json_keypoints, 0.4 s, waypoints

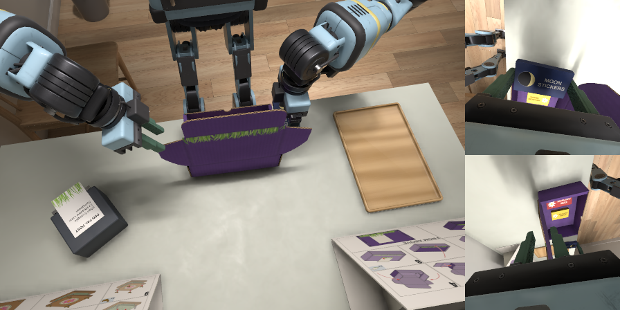R 502 -159 231, 0 42 -91, -100 1 1, 30. L 423 141 119, 0 -1 -100, 100 -5 0, 94. Base. Camera 820 -48 784, -42 5 -91, 16 99 -2
{"right": {"points": [502.4, -210.0, 339.6, 527.3, -159.4, 230.8, 477.5, -158.8, 231.1]}, "left": {"points": [423.5, 143.2, 238.5, 479.7, 138.6, 118.3, 366.2, 144.4, 118.8]}, "base": [0.0, 0.0, 0.000]}

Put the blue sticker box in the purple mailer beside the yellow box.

{"right": {"points": [502.3, -209.8, 339.4, 527.2, -159.2, 230.6, 477.4, -158.5, 230.9]}, "left": {"points": [429.4, 69.1, 221.7, 484.4, 65.5, 101.5, 373.2, 69.3, 101.9]}, "base": [-0.1, 0.0, 0.000]}
